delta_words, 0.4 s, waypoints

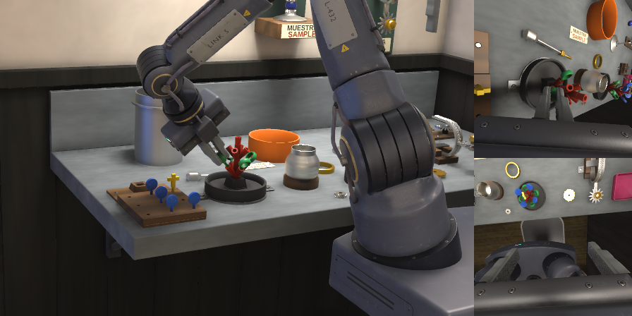R 414 171 1458, 0 100 0, 89 0 46, 110. L -9 420 1374, 46 75 47, 68 -64 36, 8. Base. Camera 499, 2 29 96, 100 -6 0

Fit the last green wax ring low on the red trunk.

R right 0 tipaway 0 L right 6 down 8 away 4 tipaway 0 close 8 B500500500
